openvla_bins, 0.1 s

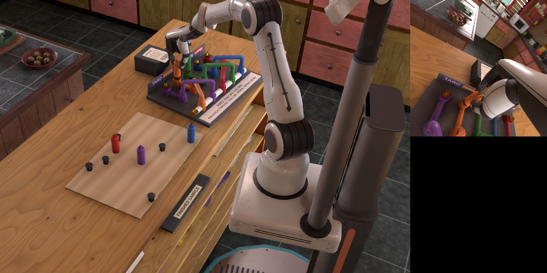R -112 -299 2031, -5 75 66, -72 -48 49, 10, tips 21 45 176, 22 88 177, 9 64 89, -14 60 80, -31 60 72. Base. Camera 1234, 5 -75 -65

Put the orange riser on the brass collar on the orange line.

128 130 129 128 128 128 0 128 128 128 128 128 128 128 128 128 128 128 128 128 128 128 128 128 128
